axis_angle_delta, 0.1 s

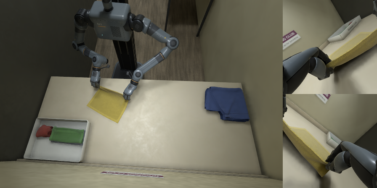R 498 -69 74, 33 -3 -94, 94 -5 34, 0, tips 14 36 124, 24 50 125, 6 53 126, -13 48 121. L 552 193 65, 31 -14 -94, -88 32 -34, 0, tips 17 -42 122, 24 -58 124, 6 -56 124, -13 -52 121. Base. Camera 964 430 1196, -37 -10 -92, -18 98 -4

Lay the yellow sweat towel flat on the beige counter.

right position: -2.5 0.5 -2.2; rotation: 0.34 0.94 0.00 2.6; thumb: 0.6 3.4 -1.5; index: -0.2 -1.7 -0.8; middle: 0.0 -1.2 -0.7; ring: 0.0 0.0 0.0
left position: -2.5 0.5 -1.9; rotation: 0.52 0.85 0.00 2.5; thumb: 0.3 -2.2 -1.0; index: -0.1 1.6 -0.6; middle: 0.0 0.7 -0.3; ring: 0.0 0.0 0.0
base: 0.0 0.0 0.0
